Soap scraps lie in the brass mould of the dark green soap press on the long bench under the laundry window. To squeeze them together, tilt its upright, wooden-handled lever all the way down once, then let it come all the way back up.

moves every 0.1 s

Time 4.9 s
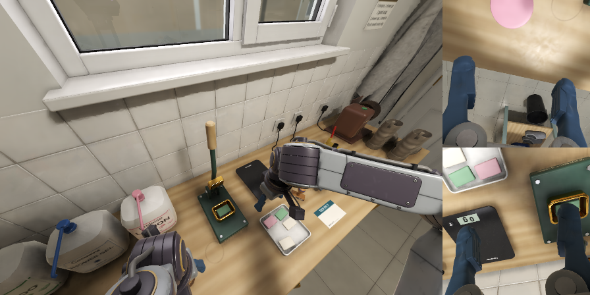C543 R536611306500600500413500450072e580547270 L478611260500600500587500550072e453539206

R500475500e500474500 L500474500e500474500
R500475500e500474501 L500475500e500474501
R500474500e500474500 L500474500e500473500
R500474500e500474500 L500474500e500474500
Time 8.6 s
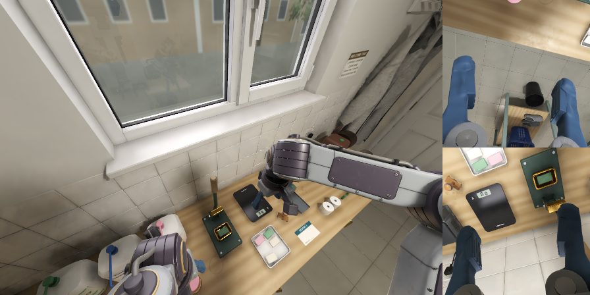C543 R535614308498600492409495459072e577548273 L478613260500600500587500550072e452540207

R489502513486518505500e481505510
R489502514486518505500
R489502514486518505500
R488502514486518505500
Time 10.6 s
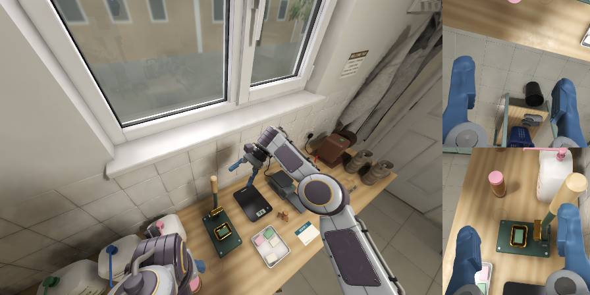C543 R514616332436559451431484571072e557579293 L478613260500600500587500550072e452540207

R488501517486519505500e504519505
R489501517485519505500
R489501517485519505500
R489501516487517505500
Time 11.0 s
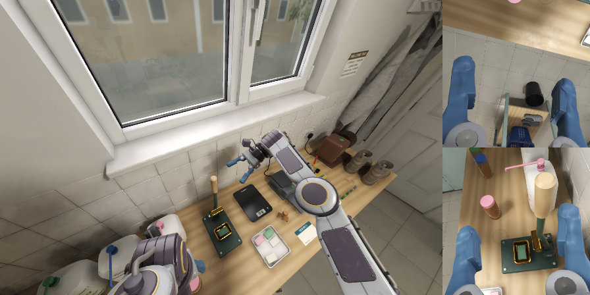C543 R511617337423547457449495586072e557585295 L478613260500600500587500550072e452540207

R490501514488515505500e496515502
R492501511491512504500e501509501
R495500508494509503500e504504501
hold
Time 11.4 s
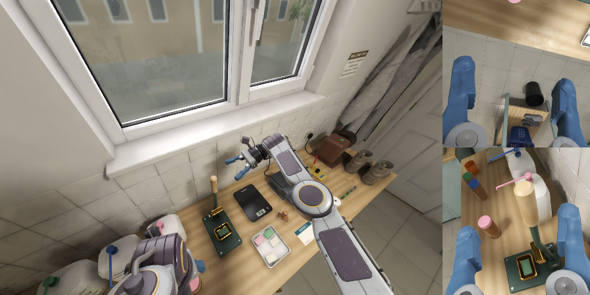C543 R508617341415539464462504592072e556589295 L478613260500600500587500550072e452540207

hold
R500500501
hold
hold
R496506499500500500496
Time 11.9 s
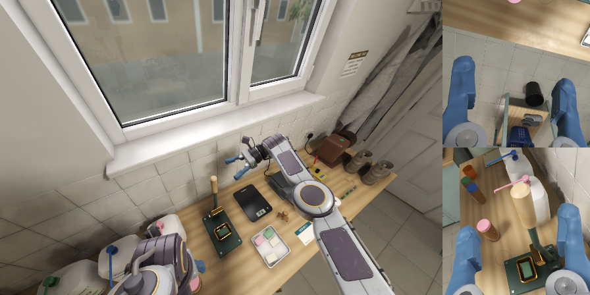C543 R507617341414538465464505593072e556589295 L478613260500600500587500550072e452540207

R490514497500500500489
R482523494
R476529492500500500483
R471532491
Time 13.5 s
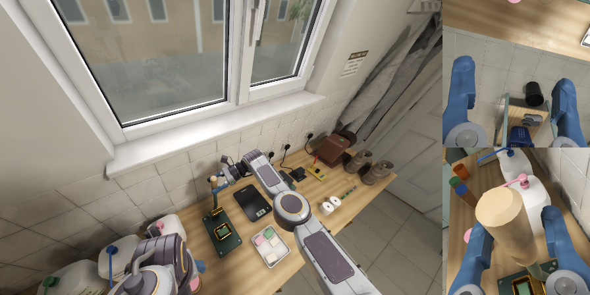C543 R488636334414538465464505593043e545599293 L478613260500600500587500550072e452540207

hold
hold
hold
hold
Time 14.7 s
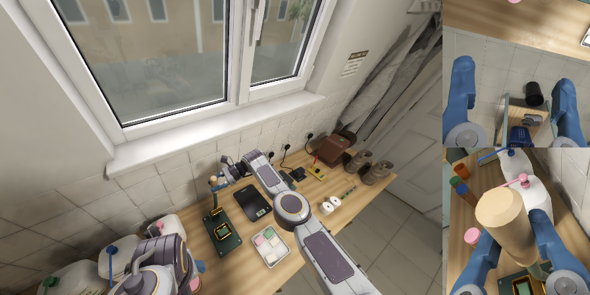C543 R488636334414538465464505593022e545599293 L478613260500600500587500550072e452540207

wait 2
Re505499502
Re516498504
Re526498506
Re532499506
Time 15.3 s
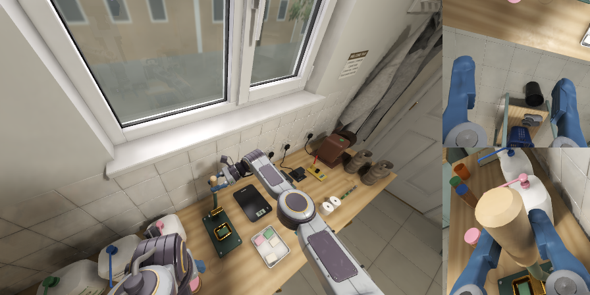C543 R488636334414538465464505593022e549599294 L478613260500600500587500550072e452540207

Re532500505
R501500501e529500503
R501500501501500500500e524499502
Re520499501
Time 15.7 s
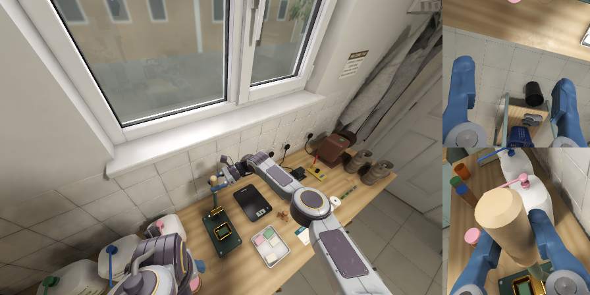C543 R488636334414538465464505593022e559599296 L478613260500600500587500550072e452540207

R504500496503500501500
R507501490505500503500
R515504476509500505500
R523507462514499508500e567504487
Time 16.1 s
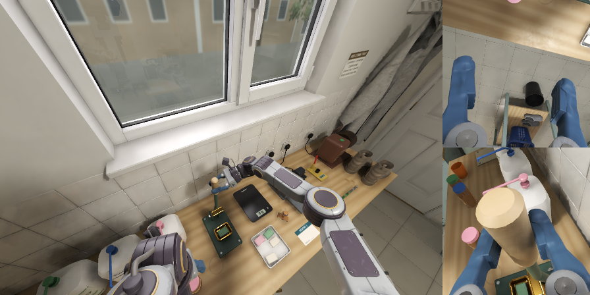C543 R489636331413537467464499593022e570599295 L478613260500600500587500550072e452540207

R530512451518499510500e575506479
R532516447519500511500
R532521447519500512500
R531524449519500512500
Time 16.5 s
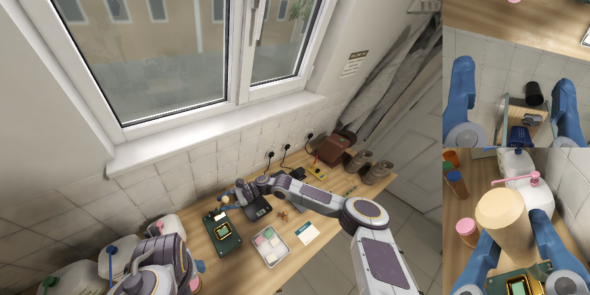C543 R499640315409533475466474590022e593601288 L478613260500600500587500550072e452540207

R530528451520499511500
R529532453520500511500
R528536455520500511500
R527539457519500511500
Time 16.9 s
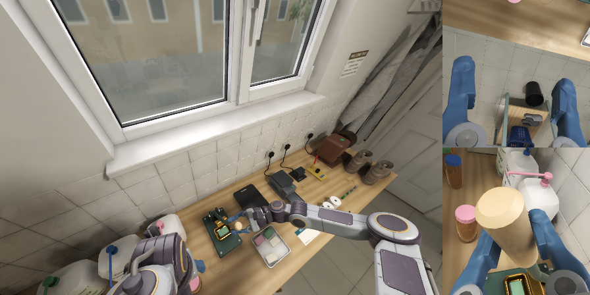C543 R508651299405525482471449581022e606604279 L478613260500600500587500550072e452540207

R525542460519500511500
R524545463519500511500
R522549465520500511500
R520552468520500511500
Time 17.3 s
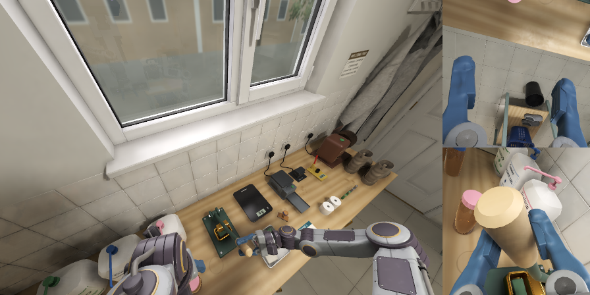C543 R516665286402515486480429567022e607610276 L478613260500600500587500550072e452540207

R518555472520500511500
R517557475520500511500e478552491
R514556480520500510500
R511554484519501510500
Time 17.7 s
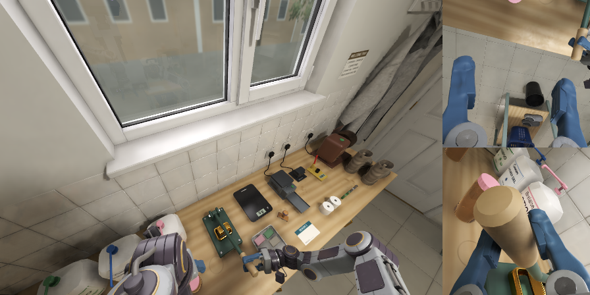C543 R521684276401504488491413548022e600627275 L478613260500600500587500550072e452540207

R509547488516501508500
R506539492513501507500
R505529495510501504500
R503521497507501502500
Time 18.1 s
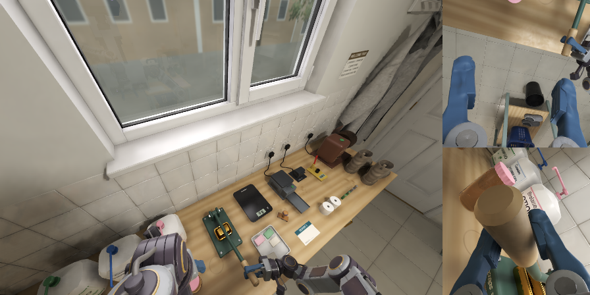C543 R523698273401496488500406533022e592644263 L478613260500600500587500550072e452540207

R502513498
R502508499
R502506499500500499500
hold
hold
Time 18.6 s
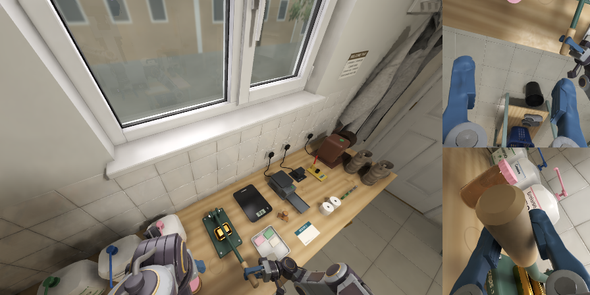C543 R524700272401495488501405530022e590647260 L478614260500600500587500550072e452540207

hold
R501498501497500498500
R499488503494500496500
R497471507488500493500e523457536
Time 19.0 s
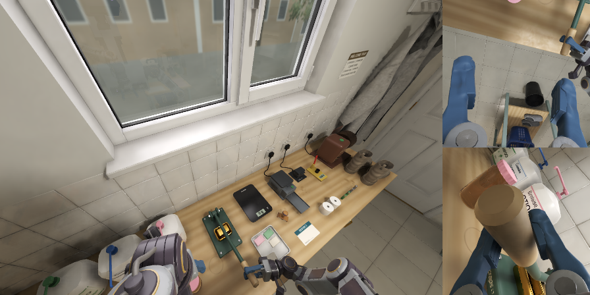C543 R523697273401498489499406533022e591645263 L478613260500600500587500550072e452540207

R494454512483500490500e530439541
R492442518480500489500e533430535
R489439522480500489500
R487440526480500489500
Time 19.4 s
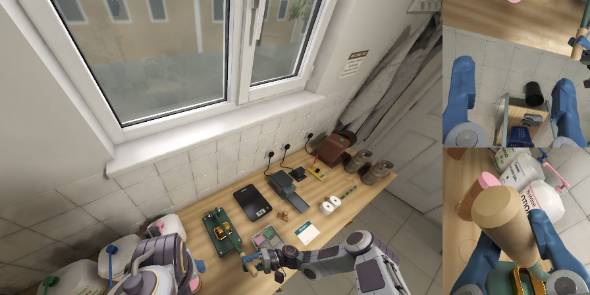C543 R520679278401508488486417554022e601623276 L478613260500600500587500550072e452540207

R485441530479500488500
R484444533479500488500
R482447536479500488500
R480451539480501488500
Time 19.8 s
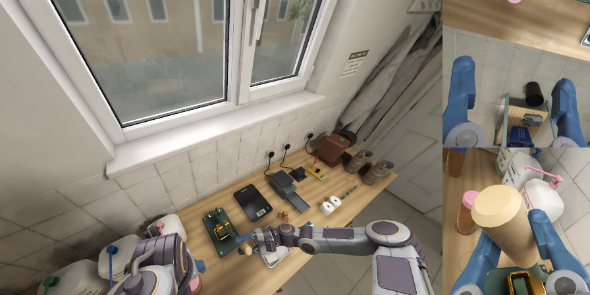C543 R513661289403519484475436573022e607608277 L478613260500600500587500550072e452540207

R479454542480501488500
R477457545479501488500
R475460548479501488500
R474465550479501488500
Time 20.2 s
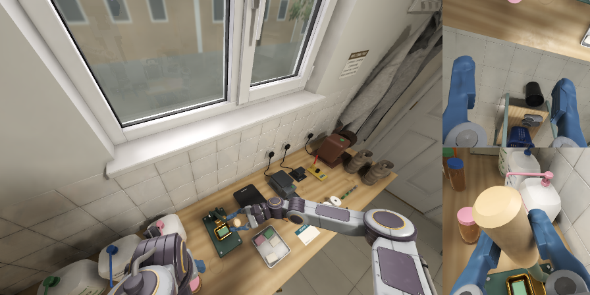C543 R505647304407528478468460586022e603602282 L478613260500600500587500550072e452540207

R473469552480501488500
R471474555480501487500
R471478556480501487500
R472484553481501488500
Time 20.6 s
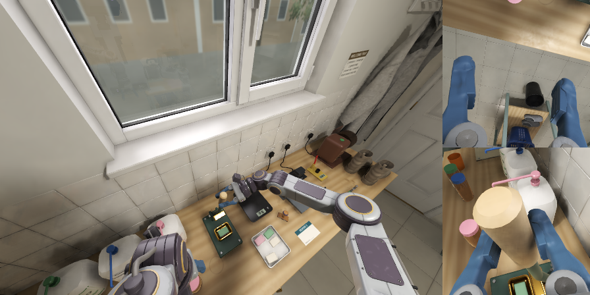C543 R495638322412535469463487592022e586599291 L478613260500600500587500550072e453540207

R476488547483501490500
R482492536488502493500
R488495525492502495500
R494497514
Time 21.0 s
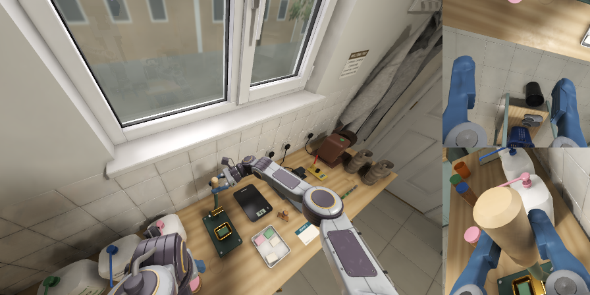C543 R488636333414538465463504593022e566598296 L478613260500600500587500550072e453540207

hold
R500498504
hold
R501498502
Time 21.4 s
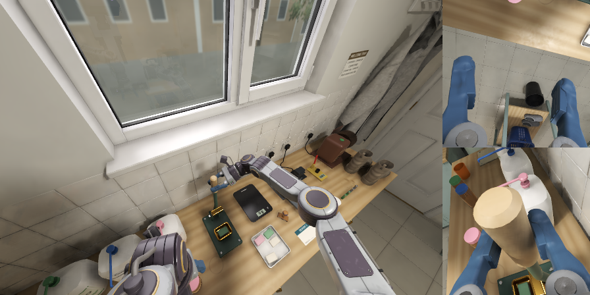C543 R488636334415538465464505593022e563598296 L478613260500600500587500550072e452540207

hold
R501498501500500500526
hold
hold
hold
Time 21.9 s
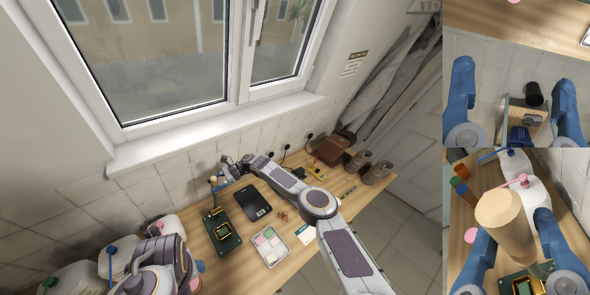C543 R488635335415538465464505593036e563598296 L478613260500600500587500550072e452540207

hold
hold
R503499501500500500524
R509496504
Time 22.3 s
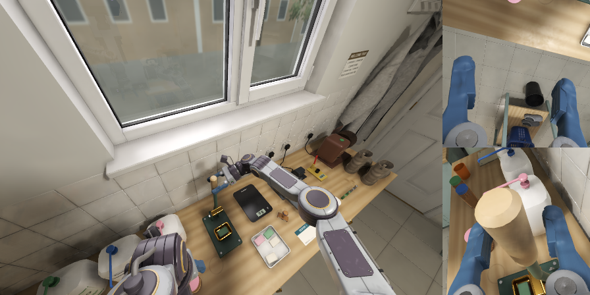C543 R488635335414538465464505593048e563598296 L478613260500600500587500550072e452540207

R521489508
R534480512
R543471515
R546464515
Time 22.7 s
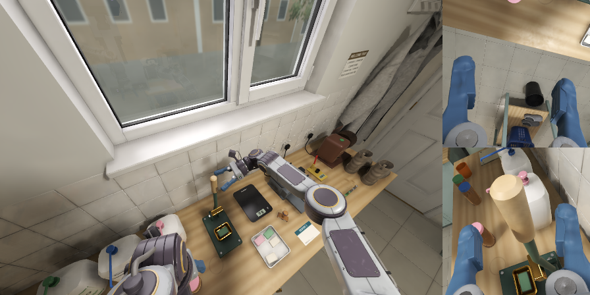C543 R498630338414538465464505593072e568595296 L478613260500600500587500550072e452540207

R541464512
R531471508
R519481504
hold
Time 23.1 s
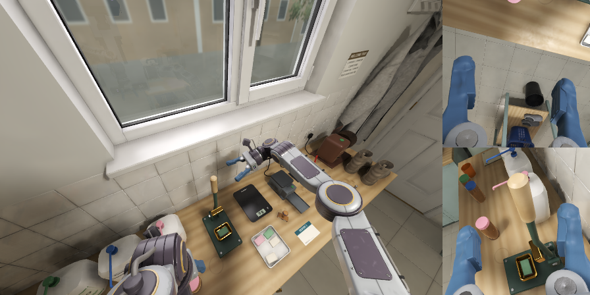C543 R509620342414538465464505593072e572590295 L478613260500600500587500550072e452540207

R503496500
hold
hold
R500500500
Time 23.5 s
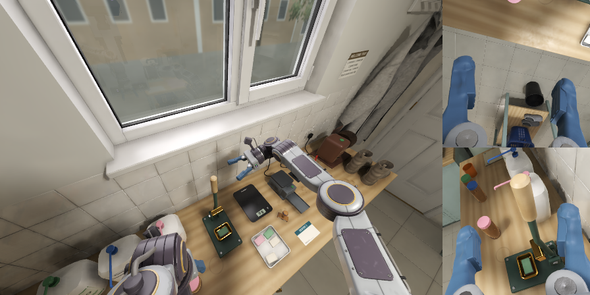C543 R510619342414538465464505593072e572589295 L478613260500600500587500550072e452540207

hold
hold
hold
hold
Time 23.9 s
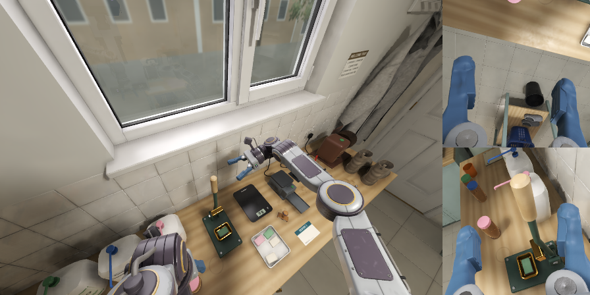C543 R510619342415538465464505593072e572589295 L478613260500600500587500550072e452540207

hold
hold
hold
hold
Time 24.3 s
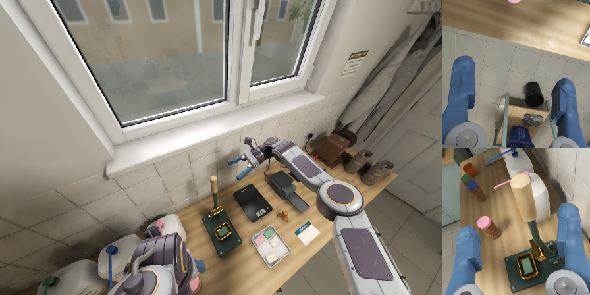C543 R510619342415538465464505593072e572589295 L478613260500600500587500550072e452540207

done
